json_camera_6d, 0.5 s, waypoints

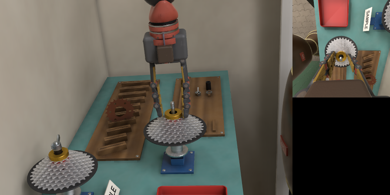R 61 21 926, 12 89 43, -99 7 13, 46. Base. Camera 577, -12 -90 -43
{"arm": {"position": [0.061, 0.021, 0.926], "rotation": [-0.082, 0.443, -0.893, -0.989, 0.074, 0.127], "gripper": 0.046}, "base": [0.000, 0.000, 0.000]}

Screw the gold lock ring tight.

{"arm": {"position": [0.061, 0.021, 0.926], "rotation": [0.838, 0.136, -0.528, -0.531, 0.427, -0.732], "gripper": 0.046}, "base": [0.000, 0.000, 0.000]}
